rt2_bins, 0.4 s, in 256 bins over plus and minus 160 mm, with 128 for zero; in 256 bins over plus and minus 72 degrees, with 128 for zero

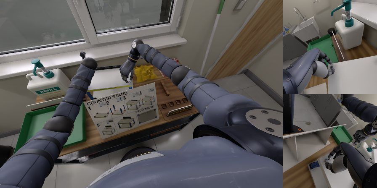R 590 -107 220, 0 1 -100, -43 90 0, 6, tips 15 32 124, 16 62 125, 6 44 74, -10 40 66, -21 39 59. L 646 187 220, 24 2 -97, 9 -100 1, 6, tips 15 -32 125, 16 -62 125, 6 -44 74, -10 -40 66, -21 -39 59. Base. Head -20 57. Camera 120 -24 773, 51 -19 -84, -34 -94 0

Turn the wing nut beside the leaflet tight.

0 129 127 125 128 128 48 239 128 128 128 128 128 128 128 128 128 128 128 128 128 128 128 129 128 125 129 134 48 238 128 128 128 128 128 128 128 128 128 128 128 128 128 128 128 128 128 128 128 128
